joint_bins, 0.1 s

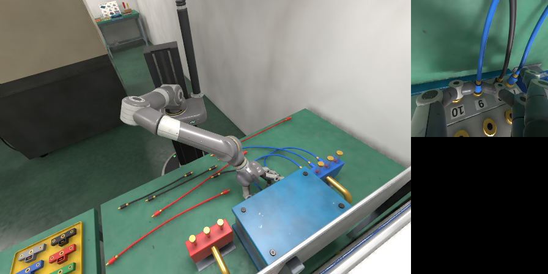R joints 25 65 72 98 -86 42 -49, 677 342 57, 32 47 -82, -38 86 35, 10, tips 0 -20 159, 30 94 177, 0 13 161, -30 103 173. Torso joints 682. Base. Camera 1047 119 811, -72 3 -70, 16 98 -12

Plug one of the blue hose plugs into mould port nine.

127 130 129 124 132 133 118 0 128 128 128 128 128 128 128 128 128 128 128 128 128 128 128 128
